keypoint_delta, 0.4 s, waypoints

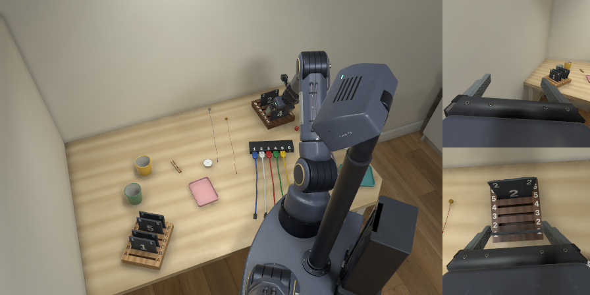R 243 1241 1274, -19 89 43, 92 0 40, 110. L -151 1040 166, -81 7 59, 59 16 79, 110. Base. Camera 1320, -1 76 64, 100 1 0

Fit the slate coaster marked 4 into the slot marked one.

R502446492501499504501497503 L500500499 B500500500
